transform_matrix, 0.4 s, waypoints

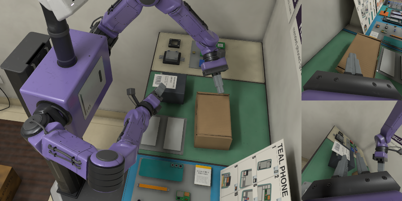R 338 151 138, 13 98 -16, 54 7 84, 28. L 574 214 141, 47 -68 -56, -86 -50 -11, 0. Base. Camera 567 -673 1107, -20 60 -77, 95 30 0
right matrix: -0.834 0.537 0.129 0.338 0.194 0.066 0.979 0.151 0.517 0.841 -0.159 0.138; gripper: 0.028
left matrix: 0.206 -0.858 0.471 0.574 -0.537 -0.501 -0.678 0.214 0.818 -0.113 -0.565 0.141; gripper: 0.000
base: 0.000 0.000 0.000

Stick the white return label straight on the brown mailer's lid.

right matrix: -0.975 0.220 0.014 0.292 0.023 0.039 0.999 0.170 0.219 0.975 -0.043 0.101; gripper: 0.031
left matrix: 0.346 -0.799 0.492 0.586 -0.464 -0.601 -0.650 0.203 0.815 -0.003 -0.579 0.138
